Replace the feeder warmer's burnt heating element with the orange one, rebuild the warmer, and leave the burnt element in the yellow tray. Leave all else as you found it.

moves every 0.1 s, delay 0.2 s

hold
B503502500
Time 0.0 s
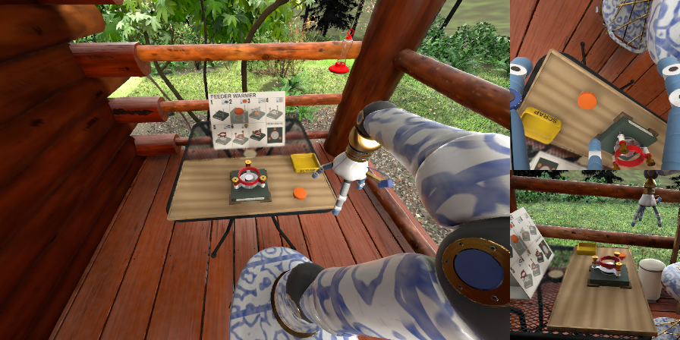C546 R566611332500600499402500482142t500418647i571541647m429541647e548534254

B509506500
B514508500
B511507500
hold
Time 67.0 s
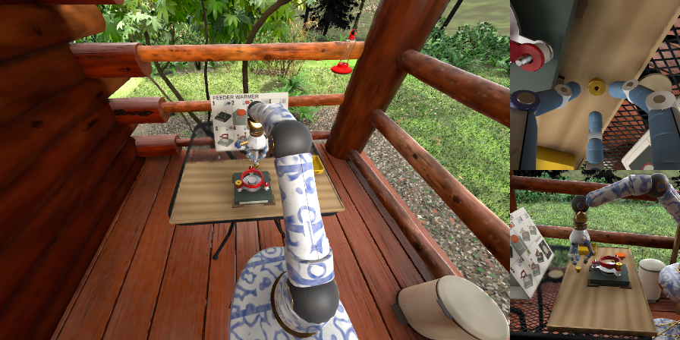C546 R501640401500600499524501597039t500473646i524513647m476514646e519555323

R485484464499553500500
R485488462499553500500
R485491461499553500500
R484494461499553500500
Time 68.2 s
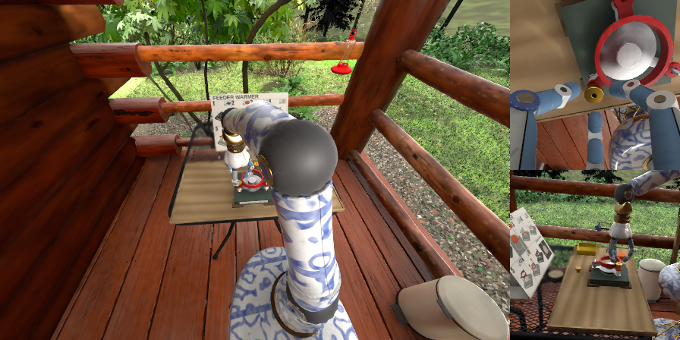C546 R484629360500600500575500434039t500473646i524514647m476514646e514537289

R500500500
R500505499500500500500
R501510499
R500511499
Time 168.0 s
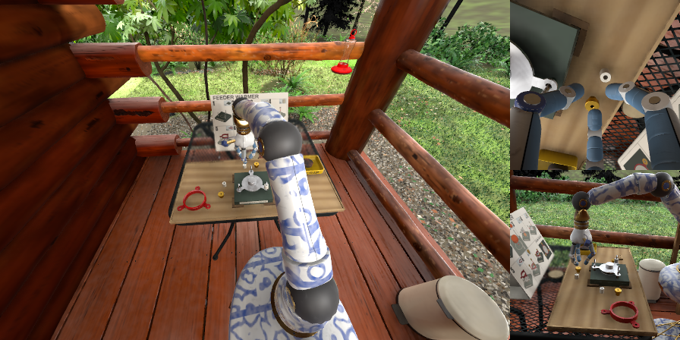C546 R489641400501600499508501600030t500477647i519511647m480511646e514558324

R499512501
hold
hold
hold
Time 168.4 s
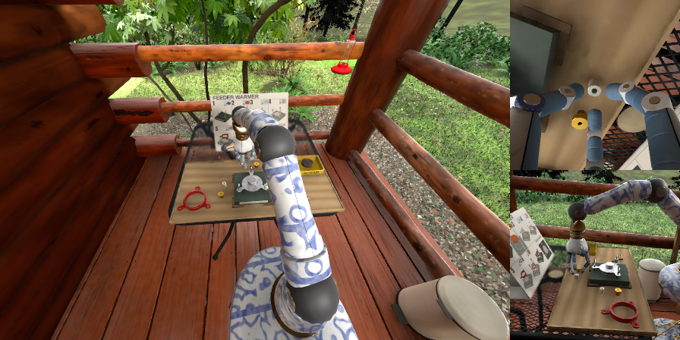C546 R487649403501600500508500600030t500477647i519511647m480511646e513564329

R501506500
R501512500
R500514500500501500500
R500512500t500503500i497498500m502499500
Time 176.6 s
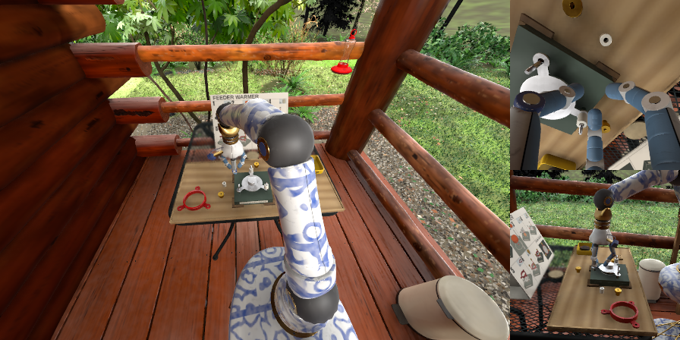C546 R476635377501600500484500599030t500477647i520511647m480511646e513546309

R487527495500491501500
R495519499500495501500
R500510500
hold
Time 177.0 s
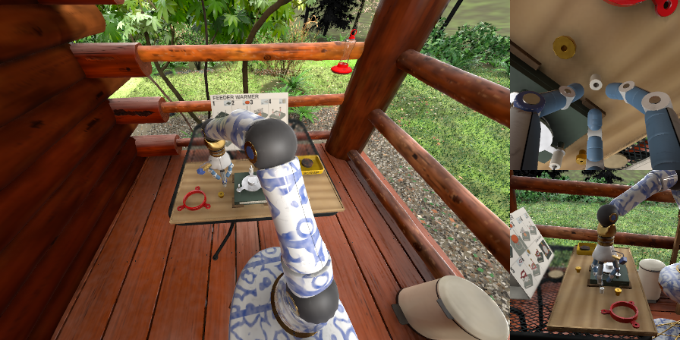C546 R465646373501600500467500594030t500477647i520511647m480511646e508550312

hold
hold
R500506500
R500512500
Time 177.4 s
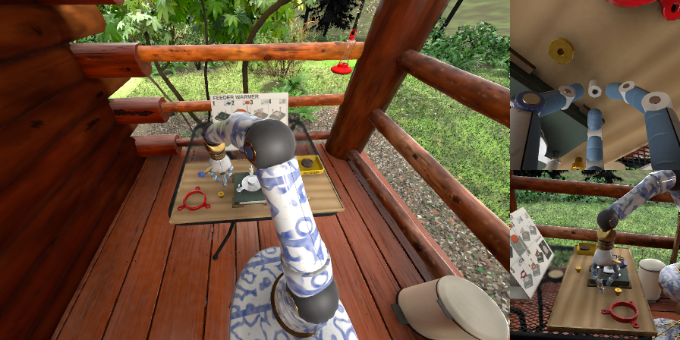C546 R465649373501600500466500594030t500477647i520511647m480511646e508551313

R500514500500499500500
R500511500t500503500i497499500m502499500
R500507500t500505500i495498500m504498500
Rt500505500
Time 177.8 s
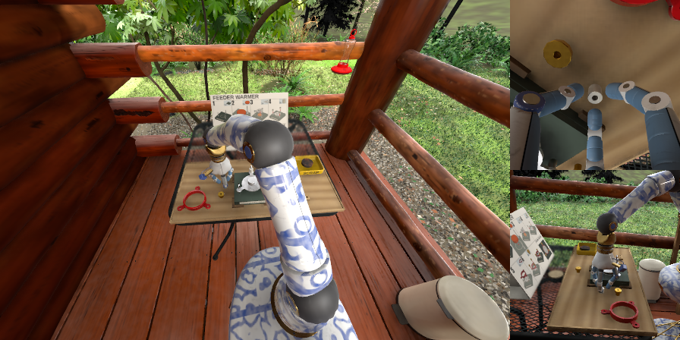C546 R465653373501600500465500594030t500477647i520511647m480511646e507552314

R500501500t500505500i495497500m504498500
Rt500505500i496497500m504498500
Rt500501500i498499499m501499500
Rt500504498i494496497m505497498
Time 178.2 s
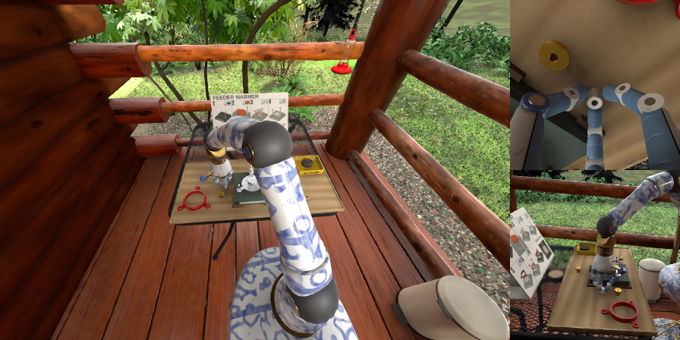C546 R465655373501600500465500594019t500483647i515509647m484509646e507553315

R500498500t500507496i490494494m509495495
R500491500t500509496i489493494m511494494
R501481499i490494495
R503469498
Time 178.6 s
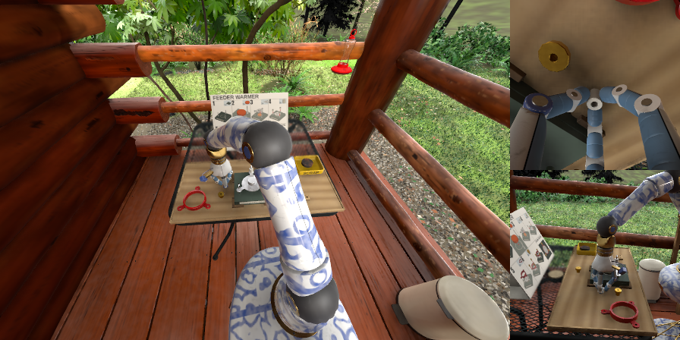C546 R465655373501600500465500594014t500485646i512507646m487508646e507553315

R506460495
R513458490
R521461484
R528470478
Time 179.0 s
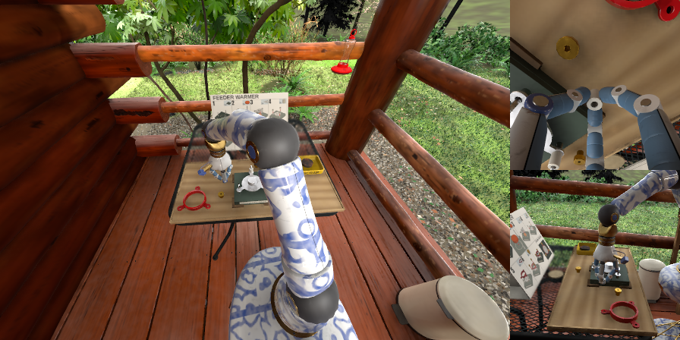C546 R467641371500600501465499594013t500486646i512507646m487507645e511546308

R531480475
R529490478
R523496483
R515499489
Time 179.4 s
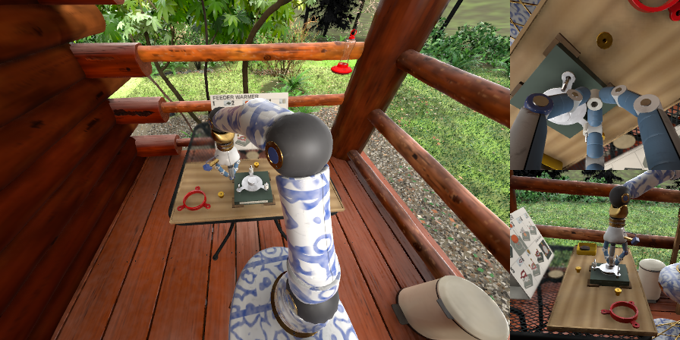C546 R477630364500600501465499594013t500486646i512507646m487507645e518539298

R507500494
hold
R501500500
hold
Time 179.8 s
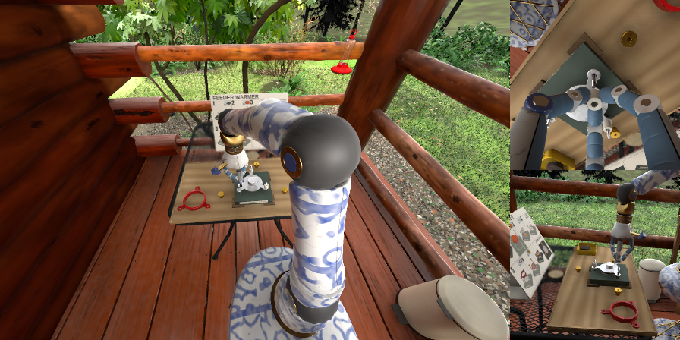C546 R484629358500600501465499594013t500486646i512507646m487507645e521537292

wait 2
R500502500
R500504500
R500505501
R500506501
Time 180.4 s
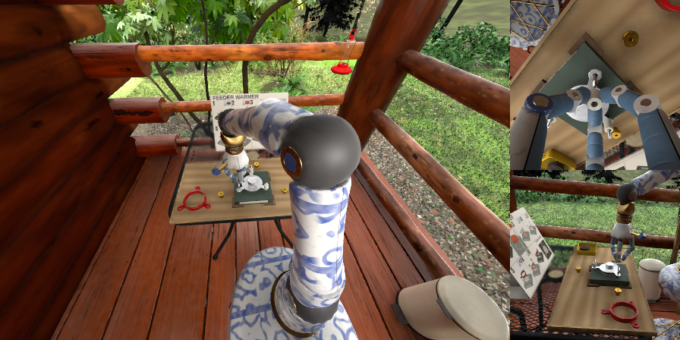C546 R484629358500600500465500594013t500486646i512507646m487507645e521537292

R500506500
R500505499
R500505500m509495496
R500505500
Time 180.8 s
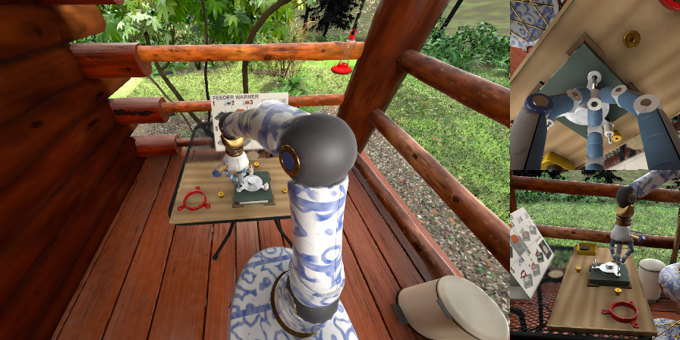C546 R484632358500600500465500594013t500486646i512507646m487507645e521537293

R500505500
R500505500
R500505500
R500505500
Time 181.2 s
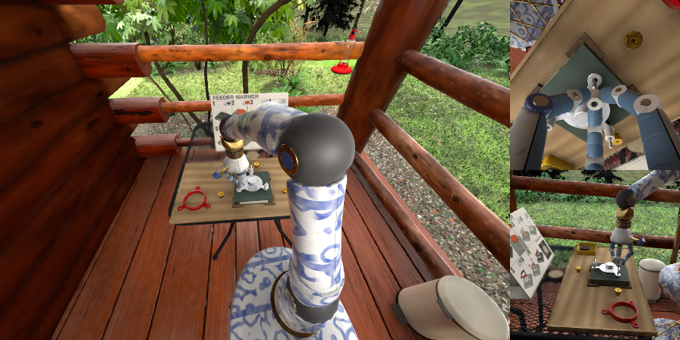C546 R484634358500600500465500594013t500486646i512507646m487507646e521537294

R500505500
R500506500
R500506500
R500505500
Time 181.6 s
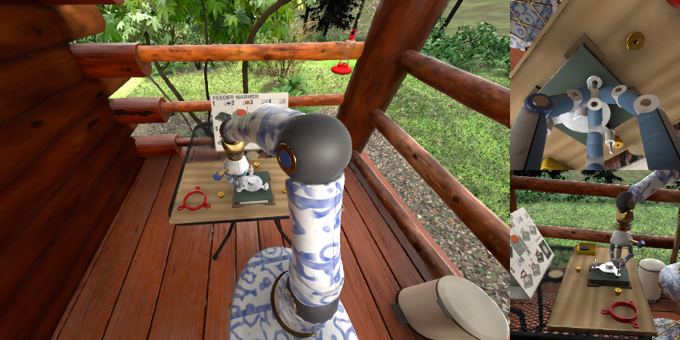C546 R484636358500600500465500594013t500486646i512507646m487507646e520538294

R500504500
R500505500
R500505500
R501505500
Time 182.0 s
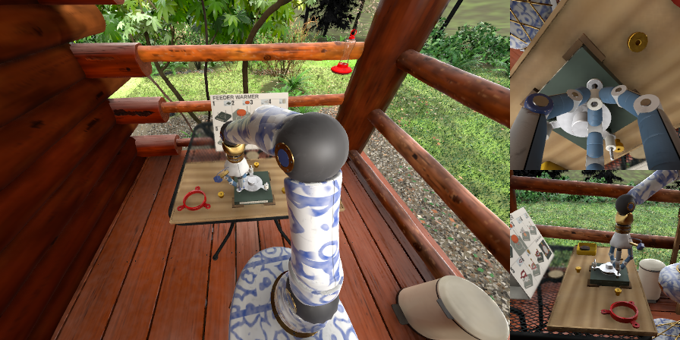C546 R484639358500600500465500594013t500486646i512507646m487507646e520538295

R501505500t500507497i490493494
R500506500
R500506500
R500505500
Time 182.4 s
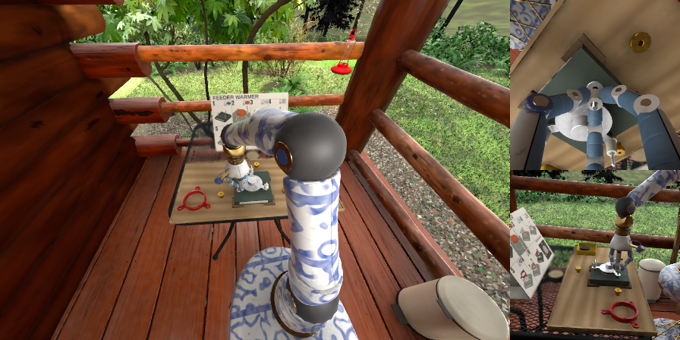C546 R484641358500600500465500594013t500486646i512507646m487507646e520539296

R500505500
R500505500
hold
R500499500
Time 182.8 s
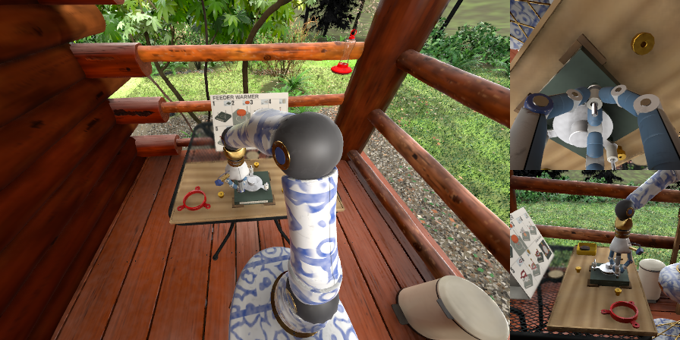C546 R484643358500600500465500594013t500485646i512507646m487507646e519539297

hold
hold
hold
hold
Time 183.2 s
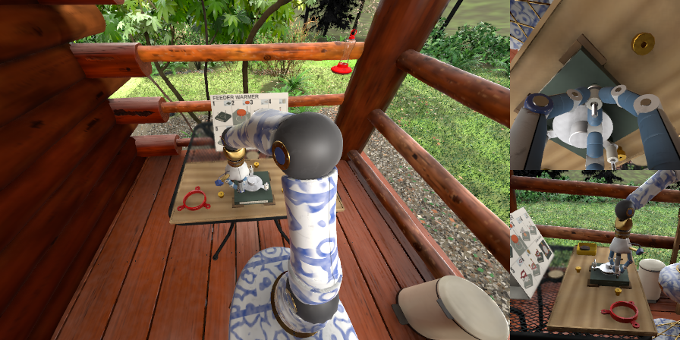C546 R484643358500600500465500594012t500485646i512507646m487507646e519539297

hold
Rt500504498i495497497m504497498
Rt500501500i499500500m501500500
Rt500499500i501500500m499501500
Rt500498500i501501500m499501500
Rt500497500i502501500m498501500
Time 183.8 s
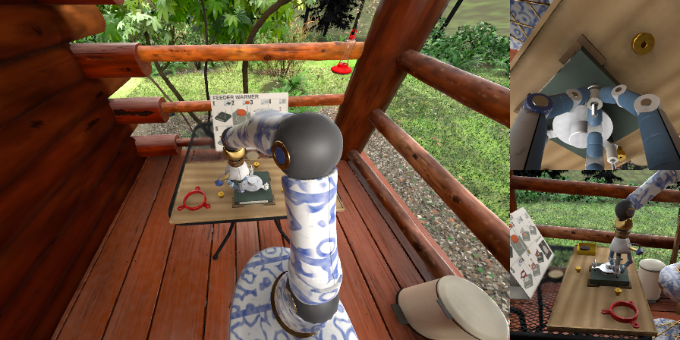C546 R484643358500600500465500594014t500485646i512507646m487507646e519539297

Rt500497500i502501500m498501500
Rt500497500i503501500m497502500
Rt500497500i504502500
Rm498501500
Rm498501500
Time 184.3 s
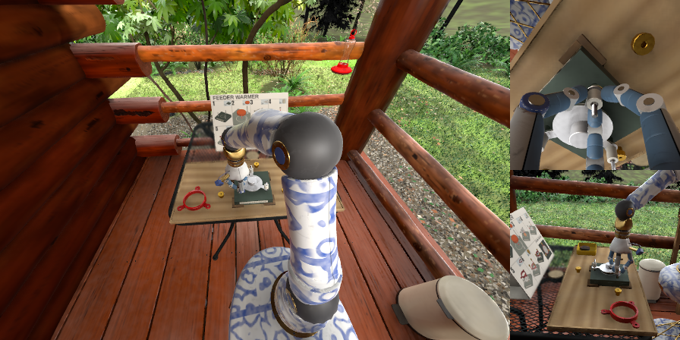C546 R484643358500600500465500594020t500481646i515508646m484509646e519539297

R500495500
R500486500
R498477499500501500500t500494500i505503500m495503500
R495472498500502500500t500488500i510506500m490506500
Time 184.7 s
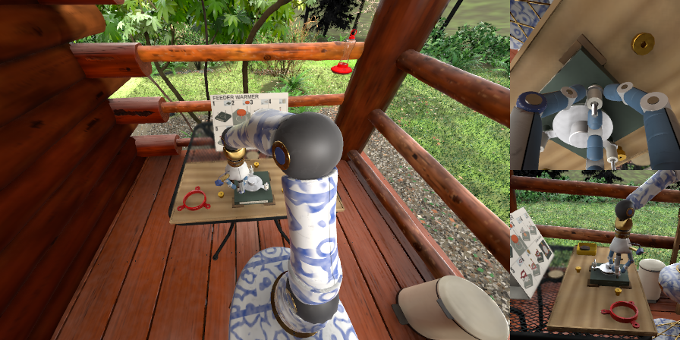C546 R484643358500600500465500594026t500479646i518510646m482510646e519539297

R485475498500503500500t500484500i514509500m486508500
R472486496500504500500t500482500i516510500m484509500
R460496495500506500500t500482500i517510500m483510500
R453500494499507500500t500482500i517510500m483510500
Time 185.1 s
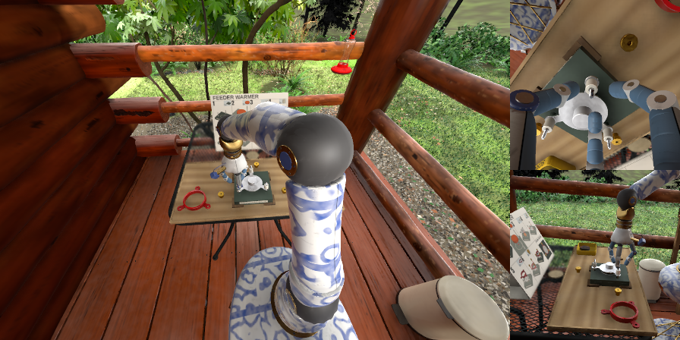C546 R481632358500600501467499594045t500469646i526515646m474515646e520537293

R450503493500506500500t500482500i517510500m483510500
R449506493500506500500t500485500i514508500m486508500
R450510493500507501500
R452517494500507501500
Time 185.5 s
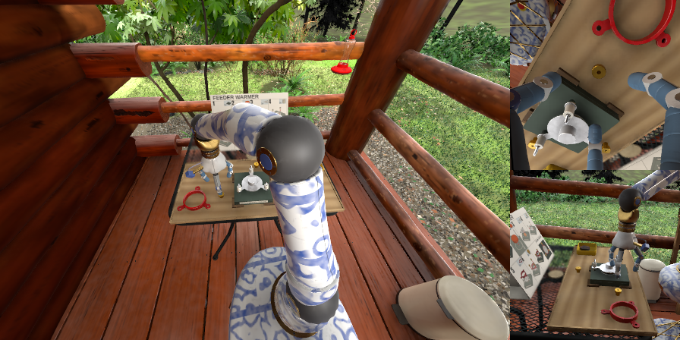C546 R462632355501600500476500597090t500447647i545526647m454526647e512541298

R458524495501506501500i502501500
R467531496501506501500
R479531497500505501500
R490526499500504501500
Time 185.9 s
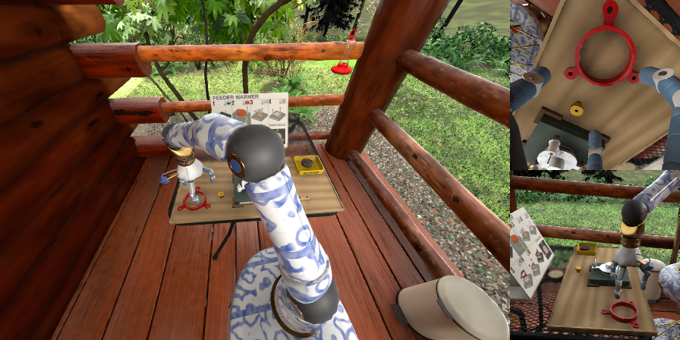C546 R442639353502600500486500599109t500437647i554531647m446531646e500548303

R498516500
R501507500
hold
hold
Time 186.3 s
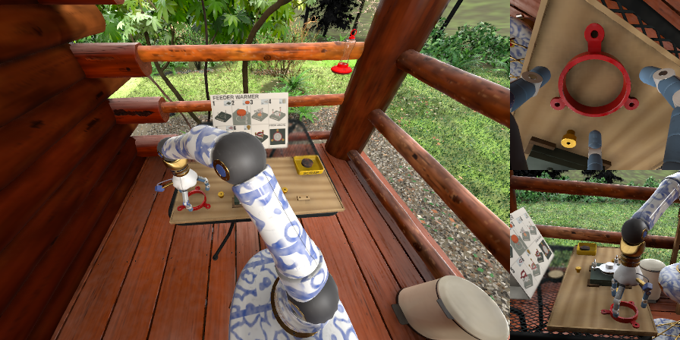C546 R436649352501600500492500600109t500437647i554532647m446531646e494553306

R500499500
hold
R500501500
R500506500
R500511499
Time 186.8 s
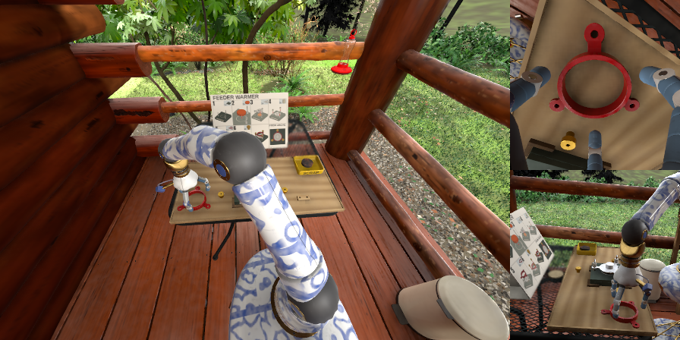C546 R436650352501600500492500600109t500437647i554532647m446531646e494553306

R500512499
R500511500t500504500i498498500m503498500
R500507500t500510500i493496500m508495500
R500503500t500513500i490494500m511494500
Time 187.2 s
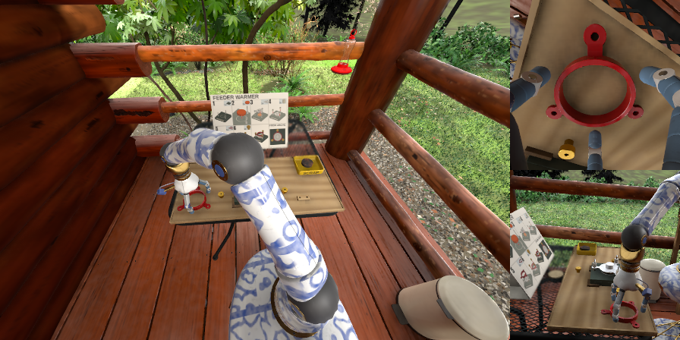C546 R436654352501600500492500600109t500437647i554532647m446531646e493554307

Rt500509500i490494500m510494500
Rt500494500i496498500m505497500
Rt500496500i496498500
R500500500t500502500i491495500m510495500
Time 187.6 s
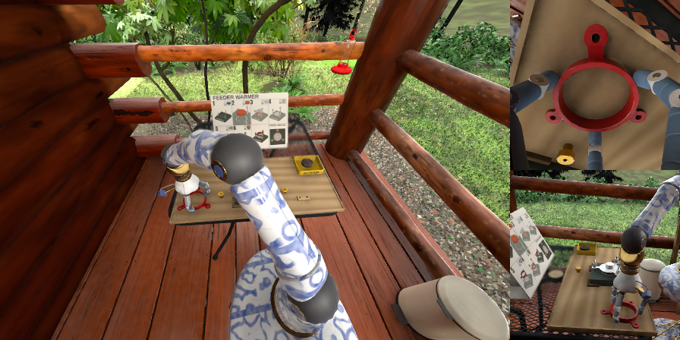C546 R436656352501600500492500600093t500447647i548527647m453527646e493555307

Rt500510500i485492499m515492499
Ri485492499
R500495500
R500487500
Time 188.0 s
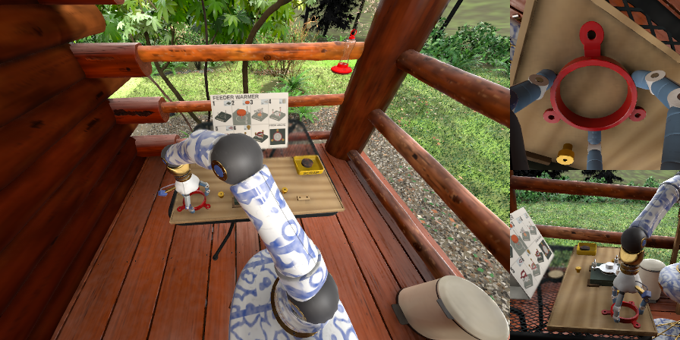C546 R436656352501600500492500600091t500444647i546526647m455525647e493555307

R504476501
R512466503
R523462505
R535467508
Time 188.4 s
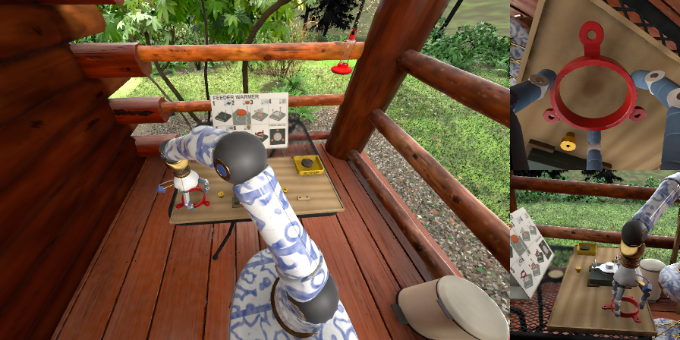C546 R438646352501600500492500600091t500444647i546526647m455525647e496551305

R543475511
R547482512
R549487513
R550490513
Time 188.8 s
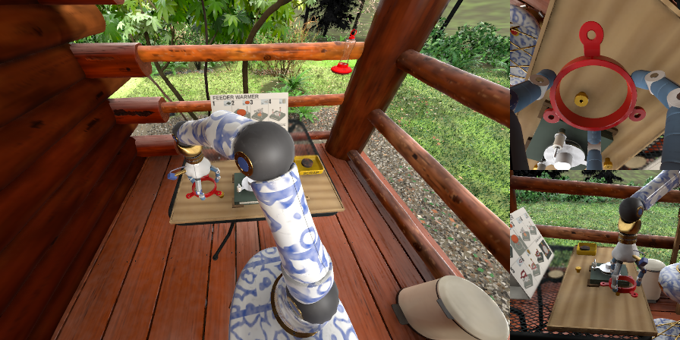C546 R452636356500600501492499600091t500444647i546526647m455525647e505545302

R551493513
R551495513
R550496513
R549498513
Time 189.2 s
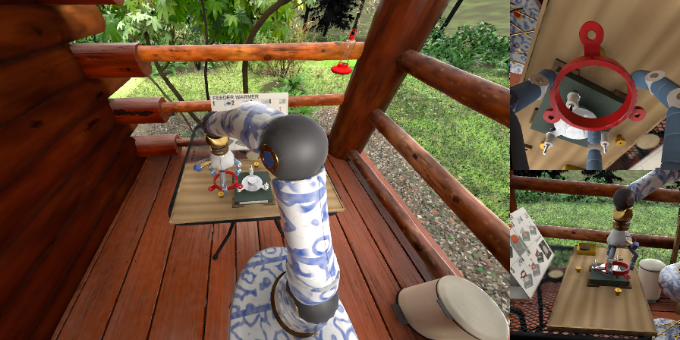C546 R474632361500600500492500600091t500444647i546526647m455525647e515540298

R544499511
R534499509
R522500506
R511502503
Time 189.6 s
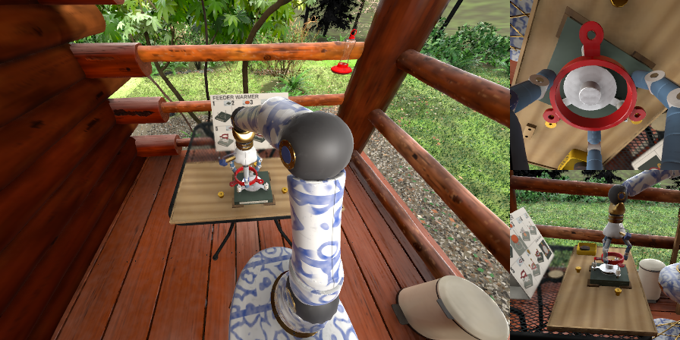C546 R493631367500600500492500600091t500444647i546526647m455525647e522538296

R504502501500500499500
hold
Rm514494499
hold
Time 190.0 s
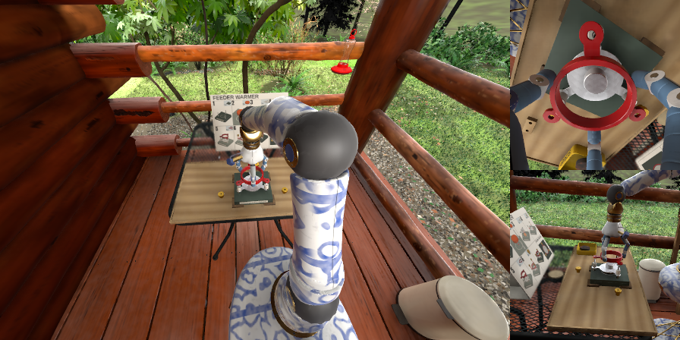C546 R498632368501600500491500600091t500444647i546526647m455525647e523538296

hold
R500500501
R500502502500501500500
R500503502500502500500
R500504501
R500505500
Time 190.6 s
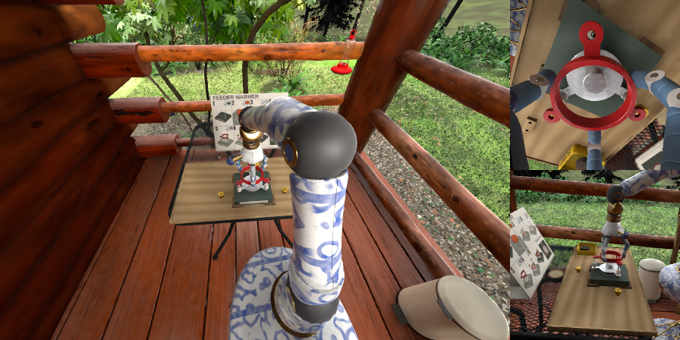C546 R498632368501600500492500600091t500444647i546526647m455525647e523538297

R500505500
R500505500
R500505500
R500505500
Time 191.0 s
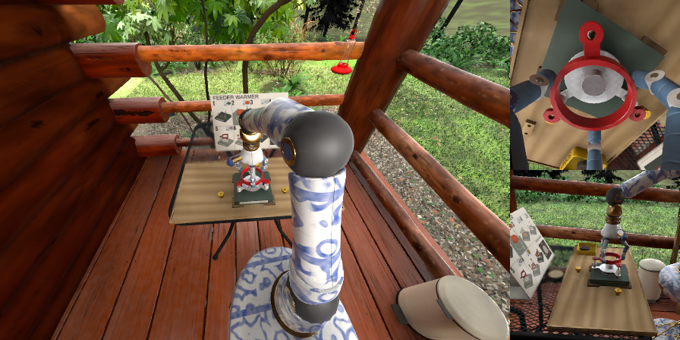C546 R498634368501600500493500600091t500444647i546526647m455525647e523539298

R500504500
R500504500
R500505500
R500505500
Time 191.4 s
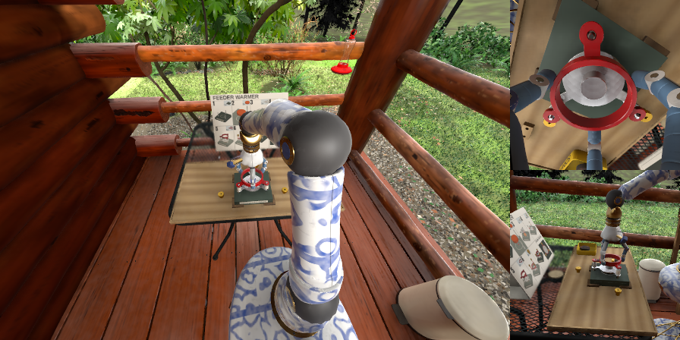C546 R498636369501600500493500600091t500444647i546526647m455525647e522539299

R500505500
R500504500
hold
R500500500
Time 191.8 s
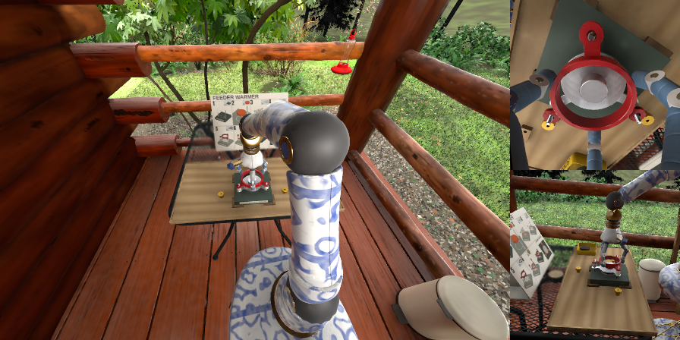C546 R498638369501600500493500600091t500444647i546526647m455525647e522539300

hold
R500500500
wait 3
Rt500504500i493497500m507497500
Rt500499500i500500501m500500501
Ri501500500m499500500
Rt500498500i501501500m499501500
Rt500498500i502501500m499501500
Rt500497500i502501500m498502500
Rt500496500i505503500m494504500
Rt500498500
hold
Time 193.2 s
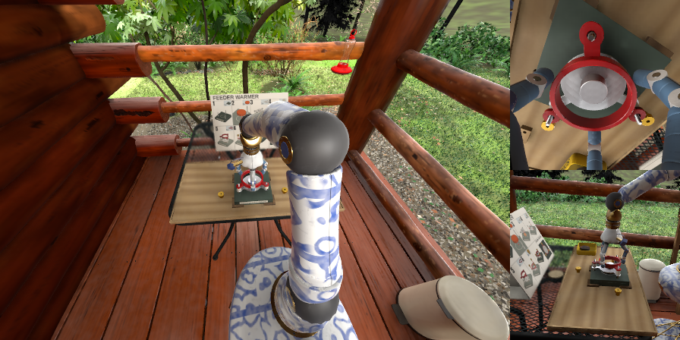C546 R498639369501600500493500600098t500440647i549528647m452527647e522539300

hold
R500495500
R500487500
R497480498500498500500t500508500i496498500m504498500
